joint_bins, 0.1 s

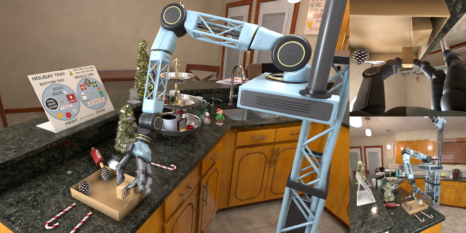R joints -10 73 25 108 -71 -20 -95, 514 479 87, -7 68 -73, -100 -5 5, 25, tips 0 -26 176, 30 96 175, 0 23 178, -30 97 175. Torso joints 877. Base. Camera -94 1044 681, 52 -78 -35, -83 -56 1

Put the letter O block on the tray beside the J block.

130 123 128 134 128 126 128 18 128 128 128 128 128 128 128 128 128 128 128 128 128 128 128 128
